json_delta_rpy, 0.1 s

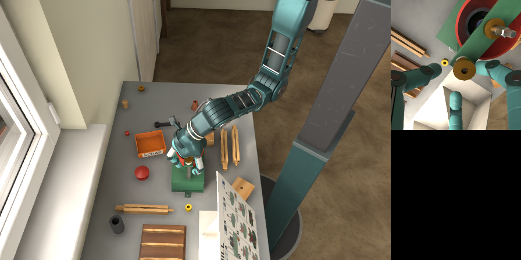R 170 314 194, 1 0 -100, -75 -67 0, 49, tips 0 -31 153, 32 18 154, -27 15 152. Base. Camera -158 759 1042, 36 -52 -78, -80 -60 3

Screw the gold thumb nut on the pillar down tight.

{"arm": {"position": {"x": -1.0, "y": 9.1, "z": -0.3}, "grip": 0.24, "index": {"index_x": -1.3, "index_y": -0.8, "index_z": -1.0}}}
